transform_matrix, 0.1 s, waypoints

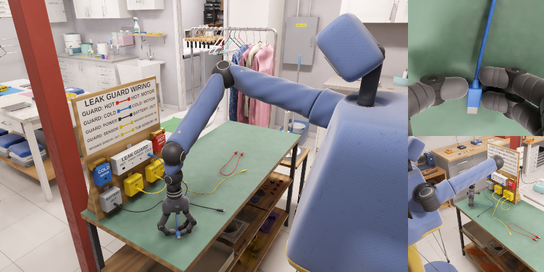R 616 129 2, -6 5 -100, -61 -79 0, 12, tips 0 -20 158, 15 12 159, -15 17 160. Base. Camera -22 801 843, 54 -74 -40, -81 -58 -2
matrix: 0.787 -0.614 -0.059 0.616 -0.612 -0.789 0.050 0.129 -0.077 -0.003 -0.997 0.002; gripper: 0.012; thumb: 0.000 -0.020 0.158; index: 0.015 0.012 0.159; middle: -0.015 0.017 0.160
base: 0.000 0.000 0.000

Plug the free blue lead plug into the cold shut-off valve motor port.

matrix: 0.786 -0.615 -0.058 0.616 -0.613 -0.789 0.045 0.130 -0.073 0.000 -0.997 0.000; gripper: 0.010; thumb: 0.000 -0.021 0.159; index: 0.015 0.006 0.160; middle: -0.015 0.016 0.159
base: 0.000 0.000 0.001
